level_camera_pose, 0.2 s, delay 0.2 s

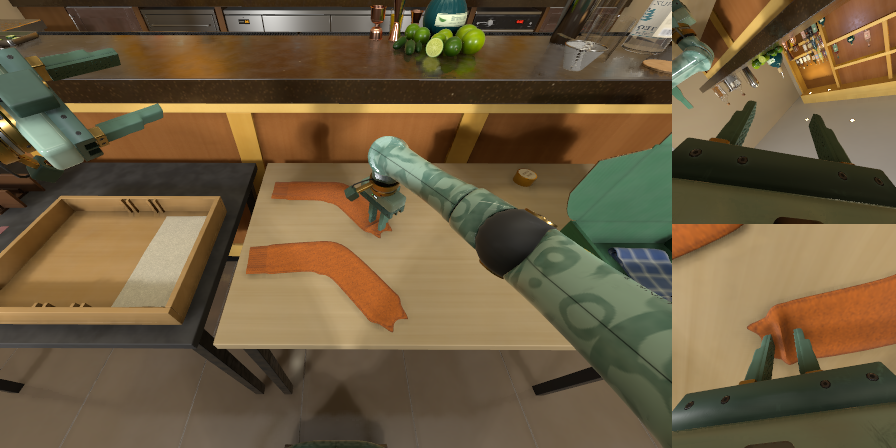R 111 517 464, 0 100 1, -59 -1 81, 27. L -268 132 355, 63 1 78, -59 -65 48, 70. Base. Head 0 49. Camera 531, 0 75 66, 100 0 0
R528629366500600501441499581027 L433533339563501578441435548070 B500500500 E500500

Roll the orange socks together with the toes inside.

R528630366500600501442499581009
